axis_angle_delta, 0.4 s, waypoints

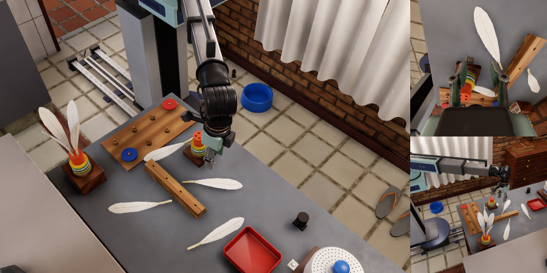R 681 -450 80, -3 -2 -100, 29 -96 1, 46. Base. Camera 1089 -887 915, -45 44 -78, 70 72 1

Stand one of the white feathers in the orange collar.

position: 4.9 -1.2 -3.2; rotation: -0.01 0.04 1.00 25.2; gripper: 4.3
base: 0.0 0.0 0.0
